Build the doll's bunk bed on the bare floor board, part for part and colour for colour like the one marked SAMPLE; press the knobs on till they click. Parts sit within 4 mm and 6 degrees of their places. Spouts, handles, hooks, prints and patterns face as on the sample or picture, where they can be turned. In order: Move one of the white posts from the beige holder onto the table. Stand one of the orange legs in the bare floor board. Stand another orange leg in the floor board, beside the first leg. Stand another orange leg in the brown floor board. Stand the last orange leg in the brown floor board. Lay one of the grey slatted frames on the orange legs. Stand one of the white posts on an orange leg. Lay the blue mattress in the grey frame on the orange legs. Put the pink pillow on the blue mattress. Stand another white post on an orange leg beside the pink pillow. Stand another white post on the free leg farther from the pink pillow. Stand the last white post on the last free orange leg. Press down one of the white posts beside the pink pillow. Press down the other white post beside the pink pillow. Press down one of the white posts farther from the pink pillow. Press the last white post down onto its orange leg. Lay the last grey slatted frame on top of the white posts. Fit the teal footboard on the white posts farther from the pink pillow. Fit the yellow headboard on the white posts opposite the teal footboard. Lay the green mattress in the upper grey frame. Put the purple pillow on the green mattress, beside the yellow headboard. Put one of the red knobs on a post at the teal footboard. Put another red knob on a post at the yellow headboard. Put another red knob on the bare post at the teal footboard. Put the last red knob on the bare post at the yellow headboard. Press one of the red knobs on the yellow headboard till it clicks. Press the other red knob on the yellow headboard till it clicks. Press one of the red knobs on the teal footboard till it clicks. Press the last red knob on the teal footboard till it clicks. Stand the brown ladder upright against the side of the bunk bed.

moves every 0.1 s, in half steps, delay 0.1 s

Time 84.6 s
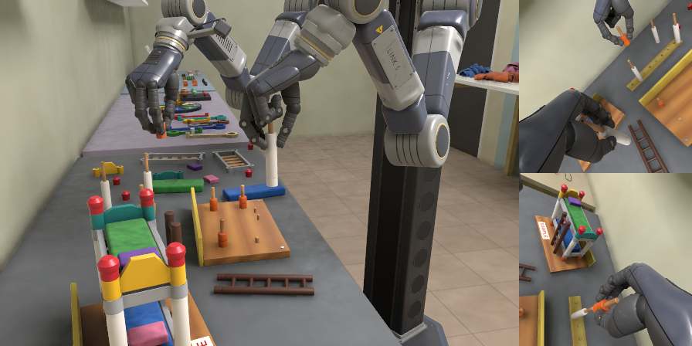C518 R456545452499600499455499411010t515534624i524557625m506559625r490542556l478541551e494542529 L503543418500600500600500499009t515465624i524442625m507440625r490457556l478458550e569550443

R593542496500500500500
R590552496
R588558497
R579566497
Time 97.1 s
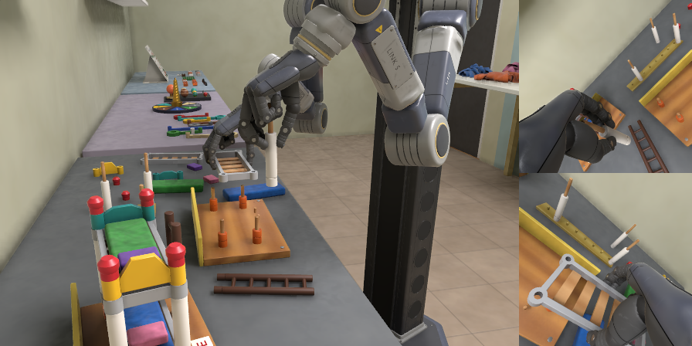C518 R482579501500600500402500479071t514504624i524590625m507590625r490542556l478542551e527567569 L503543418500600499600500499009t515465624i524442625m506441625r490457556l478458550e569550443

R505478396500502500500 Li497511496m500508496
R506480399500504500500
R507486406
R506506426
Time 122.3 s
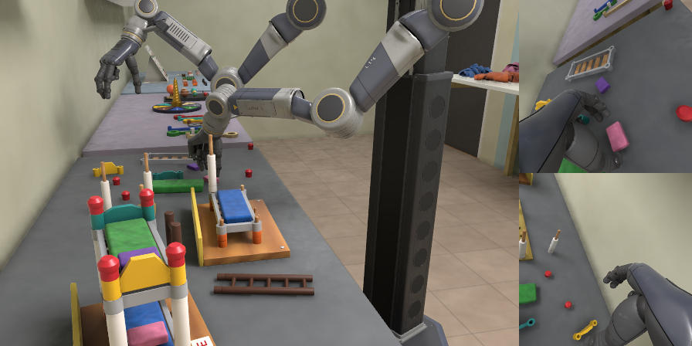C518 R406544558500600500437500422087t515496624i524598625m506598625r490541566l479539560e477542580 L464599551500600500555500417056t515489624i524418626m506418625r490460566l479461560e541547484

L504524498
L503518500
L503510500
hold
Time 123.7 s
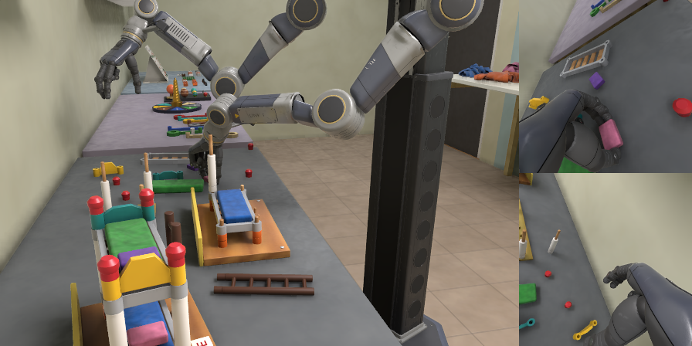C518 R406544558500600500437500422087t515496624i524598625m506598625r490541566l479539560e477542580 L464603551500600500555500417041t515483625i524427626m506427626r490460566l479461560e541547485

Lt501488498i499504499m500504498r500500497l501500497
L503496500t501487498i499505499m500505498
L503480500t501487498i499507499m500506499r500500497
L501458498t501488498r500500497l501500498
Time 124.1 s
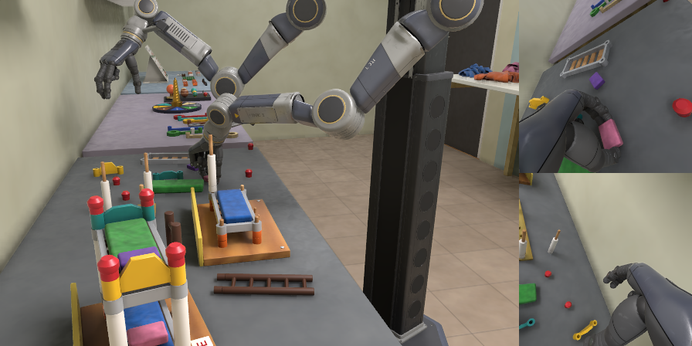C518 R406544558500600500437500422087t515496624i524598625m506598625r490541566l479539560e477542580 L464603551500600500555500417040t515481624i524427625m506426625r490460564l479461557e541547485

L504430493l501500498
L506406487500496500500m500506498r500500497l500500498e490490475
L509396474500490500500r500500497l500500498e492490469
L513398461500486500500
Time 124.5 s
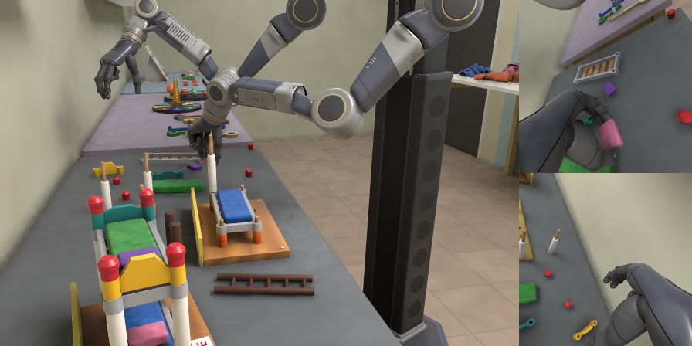C518 R406544558500600500437500422087t515496624i524598625m506598625r490541566l479539560e477542580 L465583547500600500558500419040t515481624i524427625m507427625r490460560l479461554e540546480

L516406445500482500500r500499497l500499498
L519414432500476500500
L523428419500472500500
L523440409498468499500r500499499l500499499
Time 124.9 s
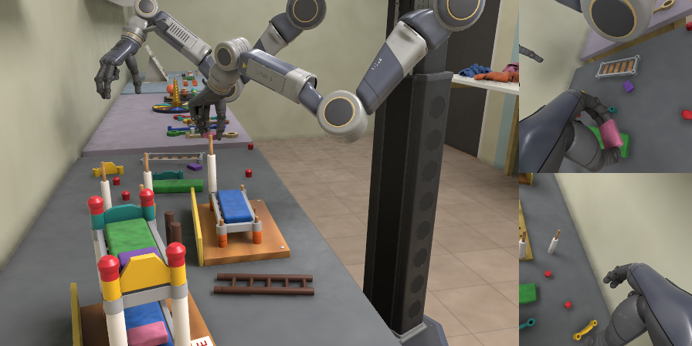C518 R406544558500600500437500422087t515496624i524598625m506598625r490541566l479539560e477542580 L469565533499600500571501430040t515482624i524427625m507427625r490459557l479460552e543547472

L524452402500466497500
L525462398501464498500
L528468395500462500500r499499499l500499499
L528470395498462499500
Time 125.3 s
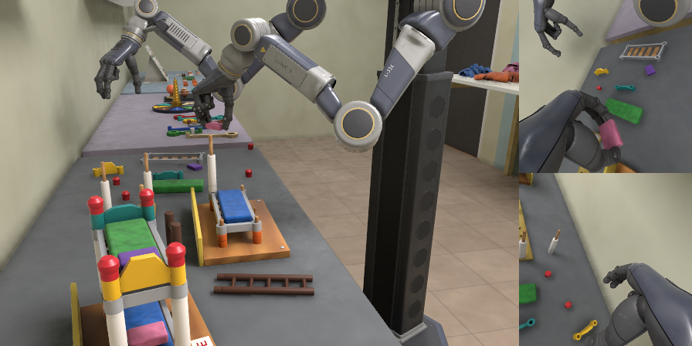C518 R406544558500600500437500422087t515496624i524598625m506598625r490541566l479539560e477542580 L473557514499600501586501448040t515482624i524427625m507427625r490458557l478459552e548550467

L528472395500464497500
L526472393500462497500
L526478393498462499500
L528484392500462500500
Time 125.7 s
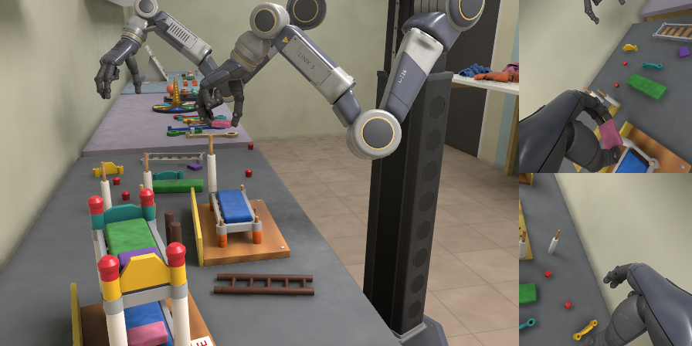C518 R406544558500600500437500422087t515496624i524598625m506598625r490541566l479539560e477542580 L479550489499600500598501478040t515482624i524427625m507427625r490458556l478458551e555553461

L528498392500462500500
L525512398498464499500
L522528413498470499500
L519542432500476500500
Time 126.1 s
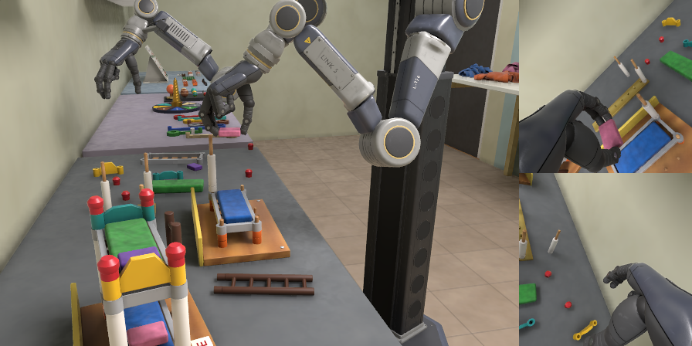C518 R406544558500600500437500422087t515496624i524598625m506598625r490541566l479539560e477542580 L484552467499600500600500504040t515481624i524427625m507427625r490458556l478458551e563557459

L515552449500482500500
L511558459498486499500
L509564471498490499500
L507570480499492502500
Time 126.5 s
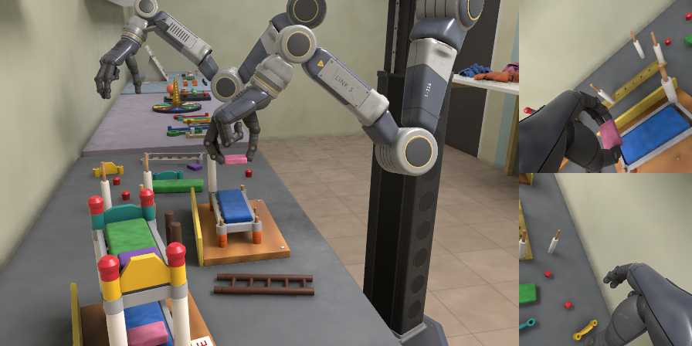C518 R406544558500600500437500422087t515496624i524598625m506598625r490541566l479539560e477542580 L487565458500600501599500516040t515482624i524427625m507427625r490458556l478458551e573562463

L505572485
L505570491500498500500
L504558495500498500500
L501544498
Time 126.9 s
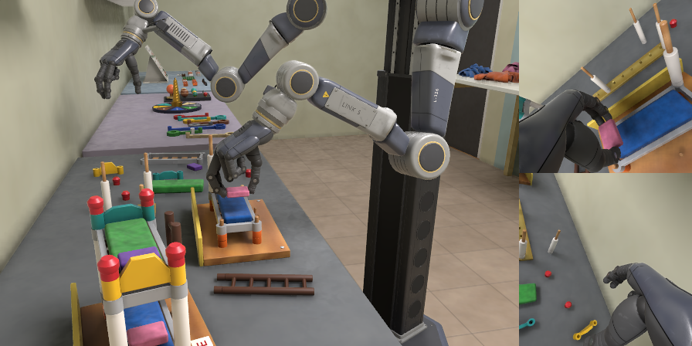C518 R406544558500600500437500422087t515496624i524598625m506598625r490541566l479539560e477542580 L487580455500600500598500518040t515482624i524427625m507427625r490458556l478458551e581565469

L503526500
L503512500
hold
hold
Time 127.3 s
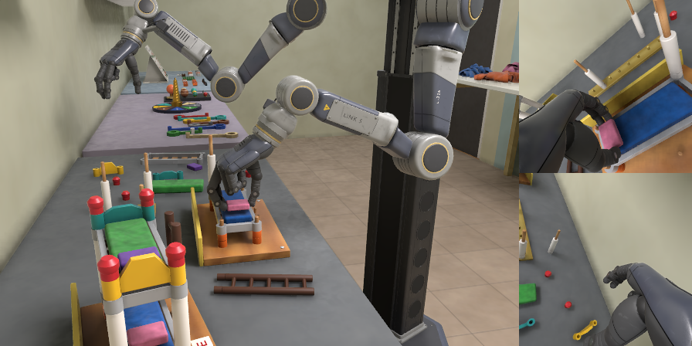C518 R406544558500600500437500422087t515496624i524598625m506598625r490541566l479539560e477542580 L487584455500600500598500518040t515482624i524427625m507427625r490458556l478458551e582565471

hold
L502506501
L499512502t501491498i500505499m499504499
L500510503t500497500i500502500m500501500
Lt500501500i500499500m500499500
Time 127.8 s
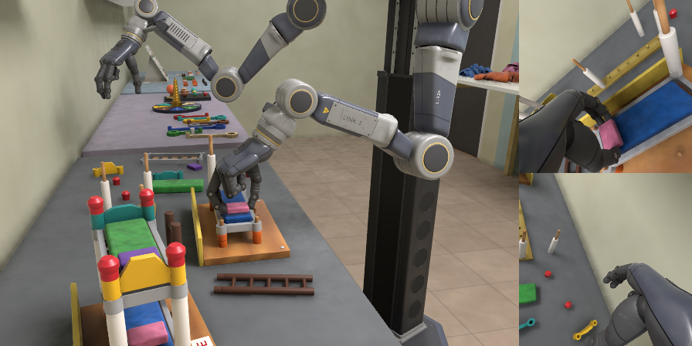C518 R406544558500600500437500422087t515496624i524598625m506598625r490541566l479539560e477542580 L487586456500600500598500518040t515482624i524427625m506427625r490458556l478458551e583566471

Lt500502500i500497500m500498500
Lt500503500i500496500m500496500
Lt500504500i500496500m500496500
Li500495500m500495500r500500503l501502502
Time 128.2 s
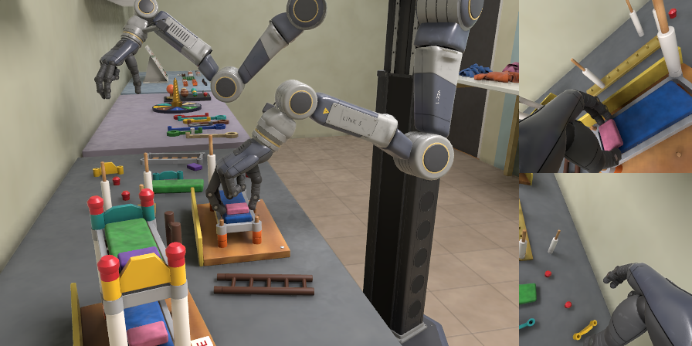C518 R406544558500600500437500422087t515496624i524598625m506598625r490541566l479539560e477542580 L487586456500600500598500518047t515485624i524423626m506423625r490458556l478458551e583566471

Lt500502500r500501504l500501503
Lr500502507l501502506
Ll500501503
L501496498r500500504
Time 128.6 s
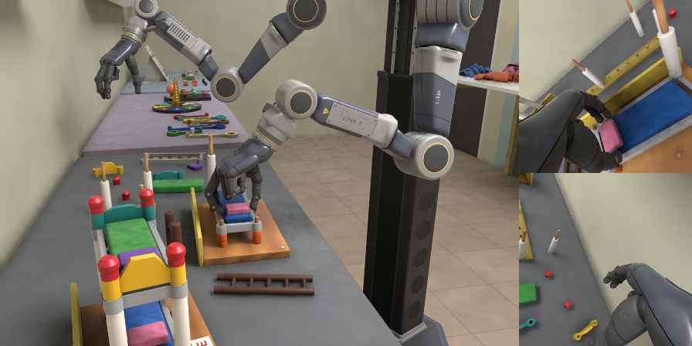C518 R406544558500600500437500422087t515496624i524598625m506598625r490541566l479539560e477542580 L487586456500600500598500518053t515487624i524420626m506420625r490460563l478460556e583566471

L501482498r500500502l500500502
L500462500r500500502
L491438498r500500502e465486461
L477422496t500496500i500504500m500504500l501501502
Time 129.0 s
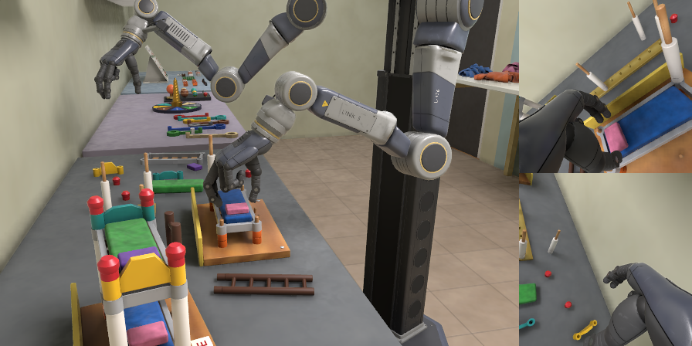C518 R406544558500600500437500422087t515496624i524598625m506598625r490541566l479539560e477542580 L485578456499600500598501518053t515487624i524420626m506420625r490460565l478460558e579564467

L452426488t500488500i500512500m500512500r500500501
L428444485t500498500i500502500m500502500
L409466482t500494499i500503499m500502499r500500499l500500499
L401482480t500498500i500504500m500504500r501500500l500500501
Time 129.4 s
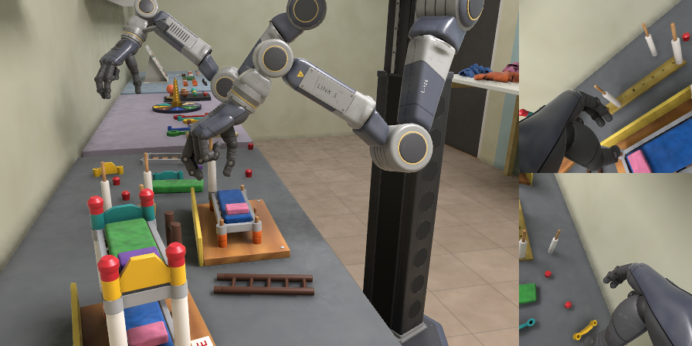C518 R406544558500600500437500422087t515496624i524598625m506598625r490541566l479539560e477542580 L470566453500600500598500518042t515481624i524425625m506425625r490460566l479461559e562556457

L398490480t500496500i500505500m500505500r501500500
L401492480t500497500i500504500r500500501
L415494482t500499500
L434496485t500495499i499503499m500503499r499500499l500499499
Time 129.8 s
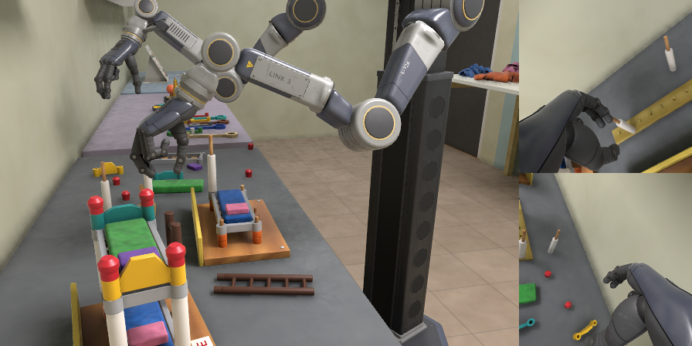C518 R406544558500600500437500422087t515496624i524598625m506598625r490541566l479539560e477542580 L451564449501600500598499518033t515477624i524430625m506430625r490460566l479461560e550546454

L461506493t500498500i500501500m500502500r500500499
L485516495t500497500i500501500
L498514496t500500501r500500501
Lt500497500i500501500m500502500r499500500
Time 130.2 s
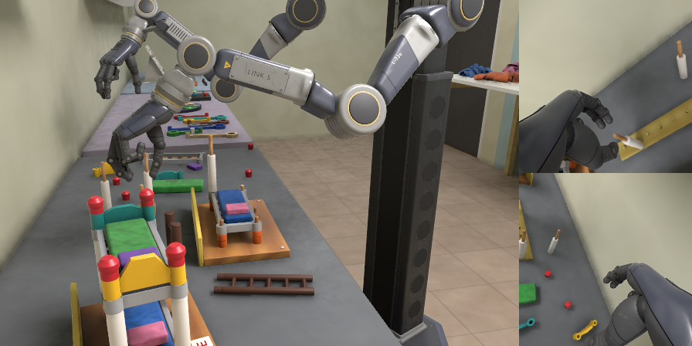C518 R406544558500600500437500422087t515496624i524598625m506598625r490541566l479539560e477542580 L443566447500600500598500518028t515474624i524432625m506432625r490460566l478460559e543540454

Lt500501500i500500501m500499500r500500501
Lt500501500m500499500
L503502500i500499500
L503514500
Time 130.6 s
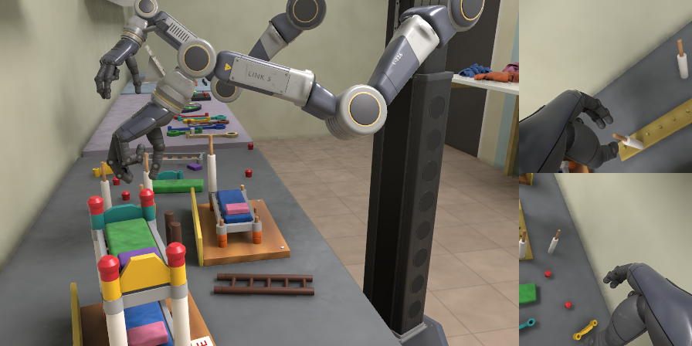C518 R406544558500600500437500422087t515496624i524598625m506598625r490541566l479539560e477542580 L443566447500600500598500518029t515475624i524432626m506431625r490460566l478460559e543540454

L504530501
L504548501498498499500
L503560500
L502558501
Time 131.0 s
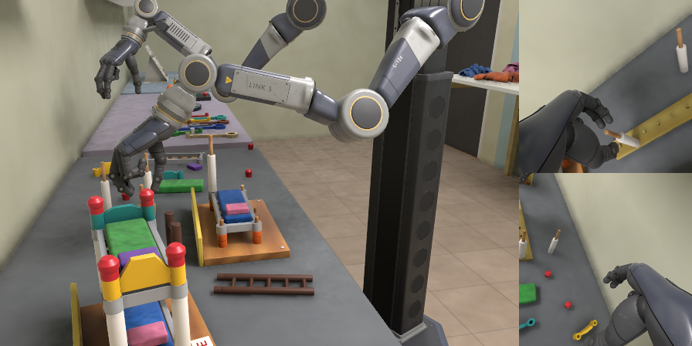C518 R406544558500600500437500422087t515496624i524598625m506598625r490541566l479539560e477542580 L443576447501600500598500519029t515475624i524431625m506431625r490460566l478460559e545543455

L502548501
L503538500
L503526500
L503512500
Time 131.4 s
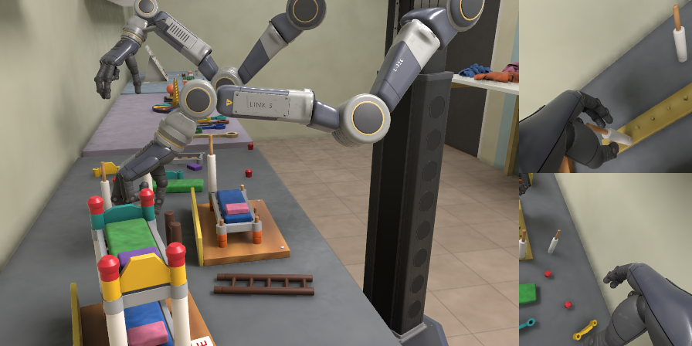C518 R406544558500600500437500422087t515496624i524598625m506598625r490541566l479539560e477542580 L443585447500600500598500519029t515475624i524431625m506431625r490460566l478460559e546545457

hold
L504500498
Lt500495500i500504500m500504500
Lt500489500i500512500m500512500
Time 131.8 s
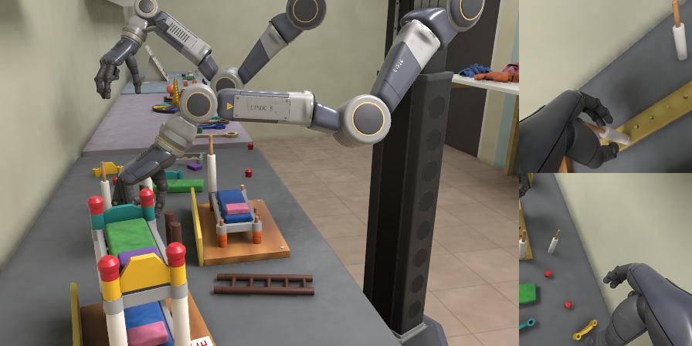C518 R406544558500600500437500422087t515496624i524598625m506598625r490541566l479539560e477542580 L443586447500600499598500519028t515474624i524432625m506432625r490460566l478460559e546545457

Lt500495499i500502500m500502500r500500499
Lt500498500i500502500m500502500
Lt500499500i500502500m500501500
Lt501491498i499507499m500507498r500500499l501500499
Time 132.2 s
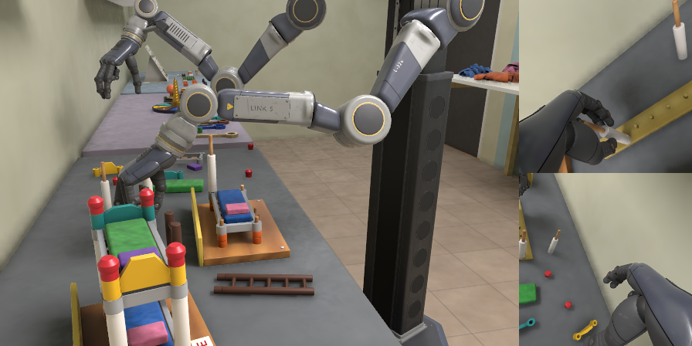C518 R406544558500600500437500422087t515496624i524598625m506598625r490541566l479539560e477542580 L443586447500600499598500519017t515469624i524437626m506437625r490460566l478460559e546545457

Lt502484495i498510497m499510496r500500497l501500497
Lt500499500i500502500m500501500r500500501l500501501
Lt500493498i499505499m500503499r499500500l500501500
Lt501486495i499508497m500506498r500499498l500500499
